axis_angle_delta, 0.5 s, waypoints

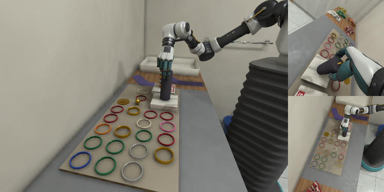R 482 -365 198, 0 -2 -100, 73 69 -1, 60, tips 15 9 125, 23 83 125, 6 84 125, -10 40 65, -21 39 59. Base. Camera 982 185 438, -49 -75 -45, -84 54 2

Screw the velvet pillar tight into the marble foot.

position: 0.1 0.1 0.1; rotation: 0.22 0.01 0.97 3.4; gripper: 3.9; thumb: 0.1 0.9 0.0; index: 0.0 -0.6 0.0; middle: 0.0 -0.5 0.0; ring: 0.0 0.0 -0.1; little: 0.1 0.0 -0.1
base: 0.0 0.0 0.0
